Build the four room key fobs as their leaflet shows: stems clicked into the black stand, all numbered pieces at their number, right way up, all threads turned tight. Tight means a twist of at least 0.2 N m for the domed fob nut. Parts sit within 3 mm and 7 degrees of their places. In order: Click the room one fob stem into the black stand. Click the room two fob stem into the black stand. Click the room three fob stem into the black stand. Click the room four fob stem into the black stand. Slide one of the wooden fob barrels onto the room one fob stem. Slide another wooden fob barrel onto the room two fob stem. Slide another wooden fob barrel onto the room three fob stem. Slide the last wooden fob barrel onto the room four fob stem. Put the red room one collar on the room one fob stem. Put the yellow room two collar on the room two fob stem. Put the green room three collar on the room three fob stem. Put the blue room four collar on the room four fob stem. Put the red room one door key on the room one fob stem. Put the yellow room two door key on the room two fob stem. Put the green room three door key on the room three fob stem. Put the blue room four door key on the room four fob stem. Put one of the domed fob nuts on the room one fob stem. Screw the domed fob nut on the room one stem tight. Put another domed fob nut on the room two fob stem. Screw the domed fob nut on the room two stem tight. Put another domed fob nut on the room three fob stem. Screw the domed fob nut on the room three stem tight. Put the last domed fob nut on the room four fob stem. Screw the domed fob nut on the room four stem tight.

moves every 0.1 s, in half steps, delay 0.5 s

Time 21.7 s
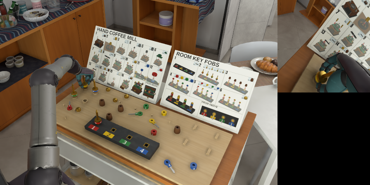C539 R419730560500600500553500585028t515522624i523565625m506564625r490540561l480539555e411649450

R559452391
R561466385r499501499l500501499
R563478381
R565486379
R563494379t502519495r500502499l500501500
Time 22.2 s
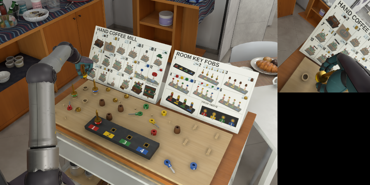C539 R424709551500600500553500585027t515523624i524565625m506564625r491541557l479540552e414634437

R563498381
R563504381
R563508381
R563512381
R563518381
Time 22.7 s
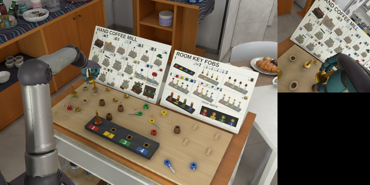C539 R438703526500600500553500585027t515522624i523565625m506564625r490541556l479541551e419621415

R563522383
R561530385
R561540387
R553556398
R544574418
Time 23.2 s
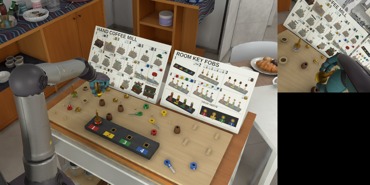C539 R452705501500600500553500585027t515523624i523565625m506564625r490543556l478542551e422614396

R528576445
R515566471
R507542488
R502522494
hold
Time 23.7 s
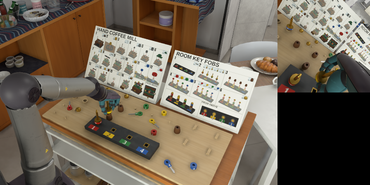C539 R465714478500600500553500585027t515523624i523565625m506564625r490543556l478542551e422613386

hold
hold
R500502498
R500508500
R500512500
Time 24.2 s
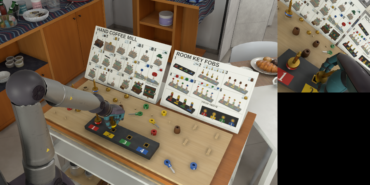C539 R467726473500600500553500585027t515523624i523565625m506564625r490543556l478542551e424614391

R500512498
R500510498
R500508498
R500506498
hold
hold
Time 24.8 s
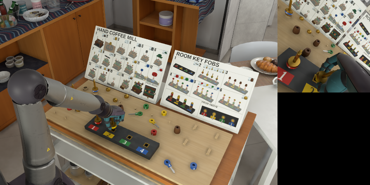C539 R467728473500600500553500585027t515523624i523565625m506564625r490543556l478542551e425614393

hold
R500502498t501522494i499487496m500491496
R500508498t502525493i498486496m500489496
R500514498t502526493
R500514498
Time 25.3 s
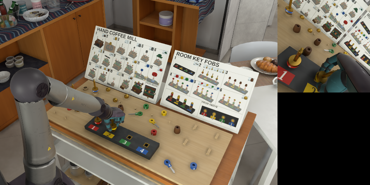C539 R468729473500600500553500585027t515523624i523565625m506564625r490543556l478542551e425614394

R500516496i498486495
R500520496
R500522496
hold
hold
hold
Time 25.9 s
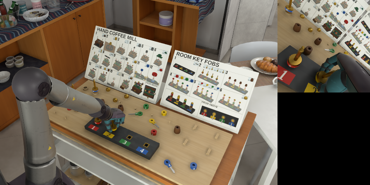C539 R468731473500600500553500585026t514522624i523564625m506563625r490543556l478542551e426615396

R498508496
R498500496
R498494496498500500500
R500490496
R500490496i498487496m500489495
hold
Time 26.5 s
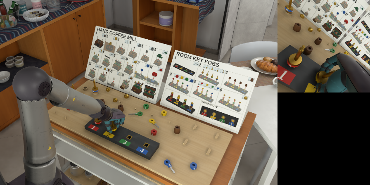C539 R468732473500600501553500585026t514522624i523563625m506562624r490543556l478542551e426615397

hold
R500494498t502519495i499489497m499491496
R500498498t501507499i500496499m500497499
Rt500499500i500501500m500501500
R500494498t500497500i499503500m500503500
R498482498t500496500i499505500m500505500
R498468496t500490499i500513499m500515499r500498504l500500503
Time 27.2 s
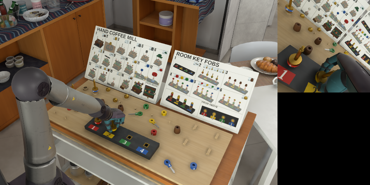C539 R468731473500600500553500585027t514522625i524565626m506563625r490543556l478542551e426615396

R500448496t501492500i500511500m500512500r500499504l500499503
R500432496t501498500r500498507l501498506
R500420498i500502500
R496418502r500500503l500500503
R483424517r500500502l500500502
R466436537r500500502l500500502
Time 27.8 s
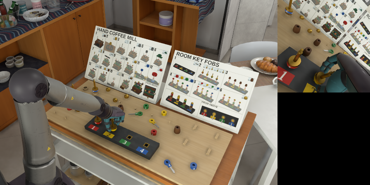C539 R467726473500600500553500585048t514513624i524576625m506576625r490542559l478541553e424614392

R445454564
R426470583r500500502
R416482594l500499501
R412490598
R411496600
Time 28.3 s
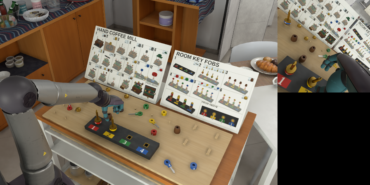C539 R465710475500600500553500585048t515515625i524578625m506578625r490541564l478540558e421613382

R413500600
R412502598
R412504598
R412506598
R414508598
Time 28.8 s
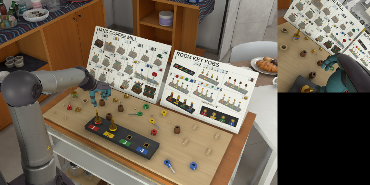C539 R448706495500600499553501585048t515515625i524578625m506578625r490541566l478539560e421614393

R412510598
R412512596
R414516596
R418522590
R435532571
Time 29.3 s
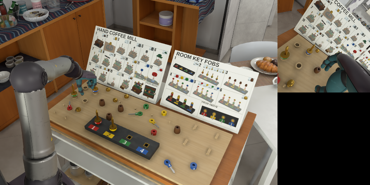C539 R429707517500600499553501585048t515515625i524578625m506578625r490541566l478539560e418619412

R456544546
R477552523
R492558508
R498554500
R500544498
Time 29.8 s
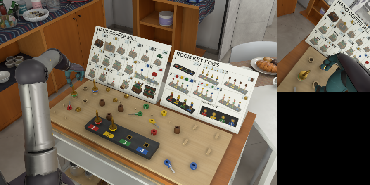C539 R411712538500600499553501585048t515515625i524578625m506578625r490541566l478539560e411630430

R502528496
hold
R500502496
hold
hold
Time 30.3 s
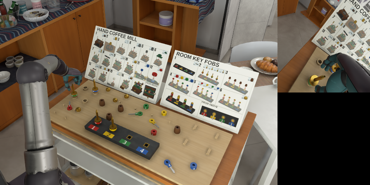C539 R408723541500600499553501585048t515515625i524578625m506578625r490541566l478539560e408635436

R498508496
R498518496
R498528496
R498532496
R498530496
R500526496
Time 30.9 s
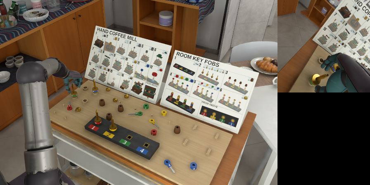C539 R408725541500600500553500585048t515515625i524578625m506578625r490541566l478539560e408635437

R500518498
R500514498
hold
hold
hold
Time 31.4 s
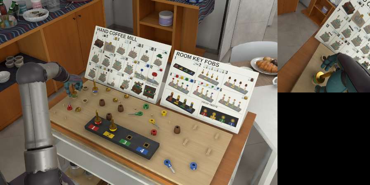C539 R408732541500600500553500585048t515515625i524578625m506578625r490541566l478539560e406637439

hold
Rt500505500i500495500m500495500
hold
Rt500505500m500495500
Rt500505500i500495500m500495500
Rt500504500m500495500
Rt500505500i500496500m500495500
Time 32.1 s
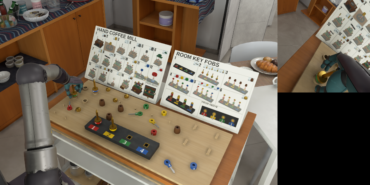C539 R408734541500600500553500585048t515515625i524578625m506578625r490541566l478539560e406638439

Rt500499500i500496500m500495500
Ri500496500m500495500
Ri500496500m500498500
Ri500495500m500501500
Ri500498500
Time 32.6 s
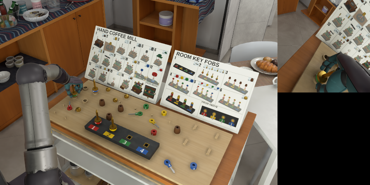C539 R408734541500600500553500585033t515522625i524570625m506570625r490541566l478539560e406638439

Rt500509498i499498499m500496498r500500499l501500499
Rt501516497i499495498m500492498r500500497l501500497
Rt501512498i499496499m500494499
R500490496t501512498i499494499m500494499r500500497
R500478496t501513497i499493498m500494497r500500497l501501497
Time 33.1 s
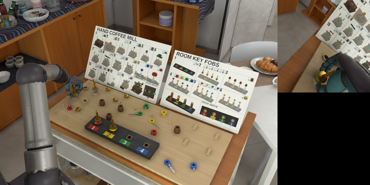C539 R408734541500600500553500585031t515520625i524565626m506567626r490541566l478539560e406638439

R506460492m500493497
R517442483r500500497
R536432462t501514497r500500497l500500498
R557434438t501516496i499493498m499492497l500500498
R573438423t501518496i499492498r500501497l500500498
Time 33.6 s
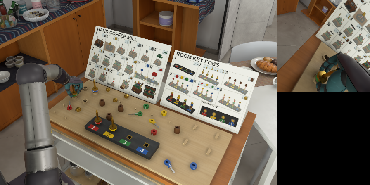C539 R408734541500600499553501585028t515523624i523566626m506565626r490541563l479539557e406638439

R584444414t501519496i499491498m499491497l500501498
R586446412
R586448412i499491497r499501498
R586450410
R586452410m500491496r499501499l500501499
